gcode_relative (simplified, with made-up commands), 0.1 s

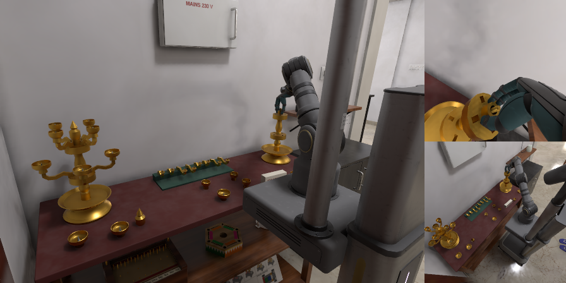R 529 -338 269, 1 0 -100, 97 -25 1, 22, tips 14 21 104, 20 56 106, 5 57 105. Base. Camera -350 631 523, 80 -51 -32, -53 -85 1

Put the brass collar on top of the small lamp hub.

G91 G1 X0.0 Y0.0 Z0.0 A0.0 B0.0 C0.0 S25.4
M100 (thumb) 0.4 -2.4 0.2
M100 (middle) 0.0 1.3 0.1
